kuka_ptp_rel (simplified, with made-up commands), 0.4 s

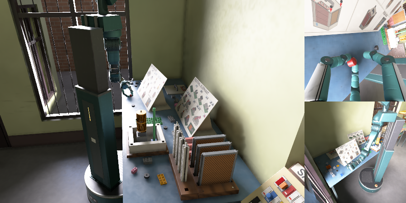R joints -49 26 56 -44 -95 -160, 374 144 782, -25 -79 -56, -91 -1 41, 31, tips 0 -21 152, 28 16 153, -16 9 154. Torso joints 669. Base. Camera -873 -1051 1565, 71 54 -44, 60 -80 -1

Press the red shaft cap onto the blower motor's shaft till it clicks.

PTP_REL {A1 0.04, A2 -0.09, A3 0.06, A4 0.00, A5 0.06, A6 0.00}
GRIP(27.2)
